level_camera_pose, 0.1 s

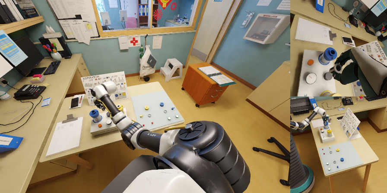R -321 572 458, 1 100 -1, -96 1 27, 18, tips 15 30 124, 23 64 125, 6 62 125, -10 41 60, -22 40 54. Base. Head -43 45. Camera 1562, 0 71 70, 100 0 0
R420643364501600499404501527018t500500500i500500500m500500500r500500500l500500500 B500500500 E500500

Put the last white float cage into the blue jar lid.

R406643364500600500403500525003t500504499i500498499m500497499
